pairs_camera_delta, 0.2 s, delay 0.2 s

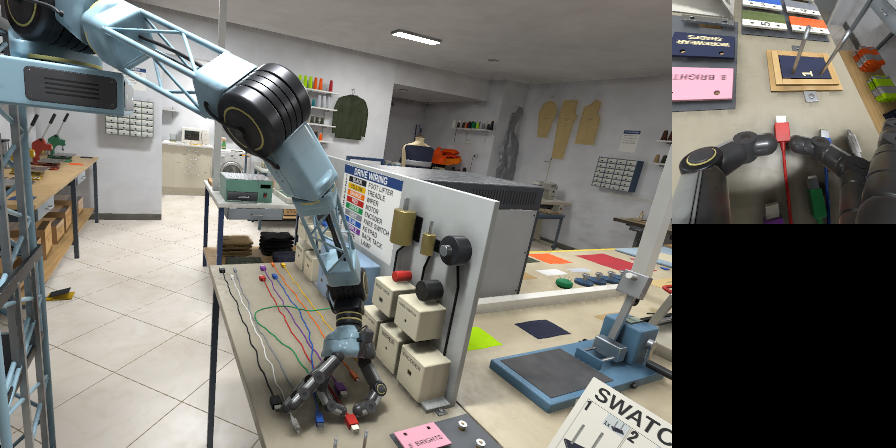R 27 384 765, -2 86 -51, -94 -19 -28, 13, tips 0 -20 158, 30 124 158, 0 16 160, -30 123 158. Base. Camera 565, 11 -96 -24

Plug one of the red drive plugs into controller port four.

position x=+4 y=-30 z=-7 grip=-13 thumb thumb_x=+0 thumb_y=+5 thumb_z=-2 index index_x=+0 index_y=-8 index_z=+6 middle middle_x=+0 middle_y=-9 middle_z=-4 ring ring_x=+0 ring_y=-7 ring_z=+6 | base forward=+0 left=+0 turn_left=+0.0
